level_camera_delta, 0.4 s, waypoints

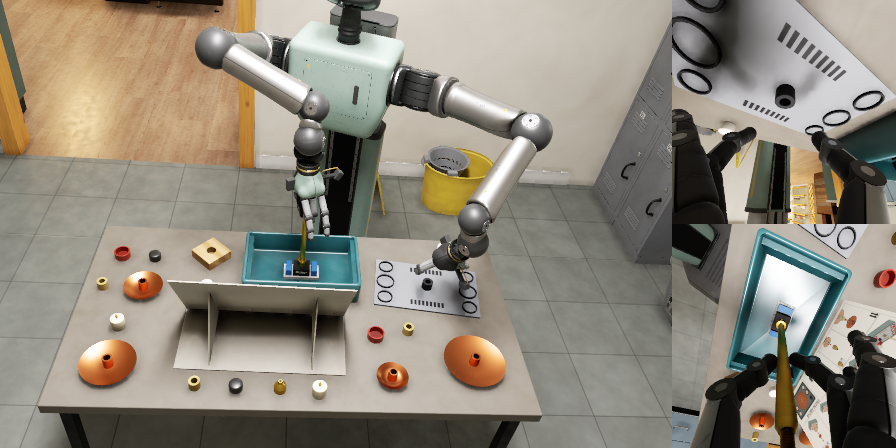R 17 1020 1218, 2 100 -3, 46 -4 -89, 12, tips 0 -16 145, 23 78 145, 0 13 147, -23 78 145. L 381 1157 1198, -20 86 47, -92 0 -40, 63, tips 0 41 145, 23 -100 131, 0 -40 147, -23 -102 129. Base. Camera 1245, 6 65 76, 100 -9 0

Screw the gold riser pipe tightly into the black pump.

R501500501502401504516t500492500i500519489m500508500r500517490 L500500500500500500501t500500500i500498498m500500500r500499500 B500500500
